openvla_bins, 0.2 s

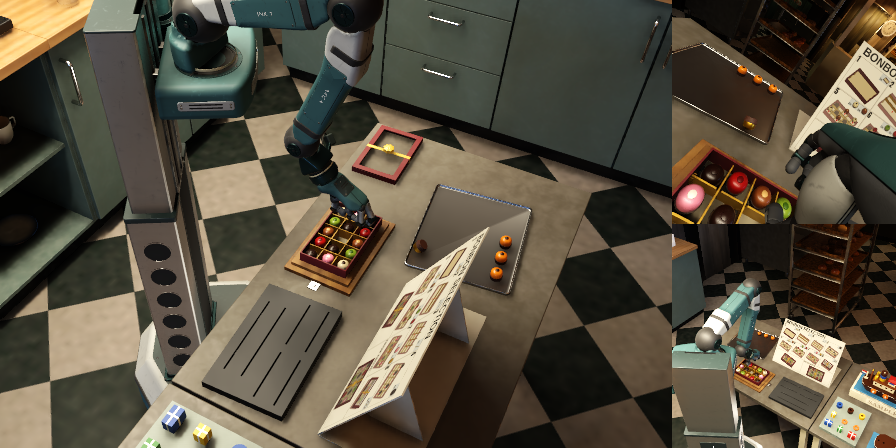R 38 -8 1595, 4 62 78, 81 43 -39, 23, tips 16 21 109, 16 75 110, 6 43 75. Base. Camera 1231, 2 -70 -71

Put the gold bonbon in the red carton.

135 126 127 144 144 142 85 128 127 128 128 128 128 128 128 128 128 128 128
